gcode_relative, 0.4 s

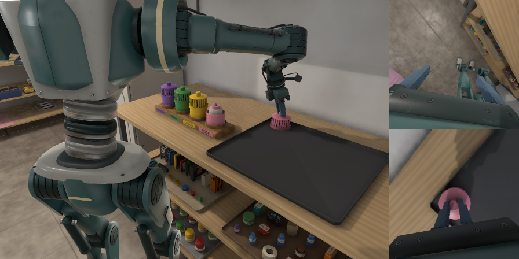R 469 -565 67, 8 -28 -96, -96 -28 1, 21. L 302 285 257, 0 0 -100, 0 -100 0, 110. Base. Camera -576 -379 502, 88 16 -45, 16 -99 -2

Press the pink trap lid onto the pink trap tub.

T1 G91 G1 X-7.6 Y31.4 Z40.1 A0.0 B0.0 C0.0 S0.3
